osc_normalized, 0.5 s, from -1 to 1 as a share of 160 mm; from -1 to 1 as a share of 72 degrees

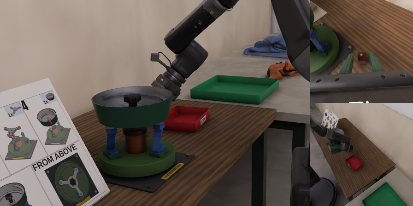R 601 -100 89, 60 38 -71, 54 -84 0, 40. Base. Camera 174 1063 465, 31 -91 -27, -95 -31 -6

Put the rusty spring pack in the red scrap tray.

[0.046, 0.032, -0.085, 0.001, 0.003, 0.005, 0.28, 0.000, 0.000, 0.000]
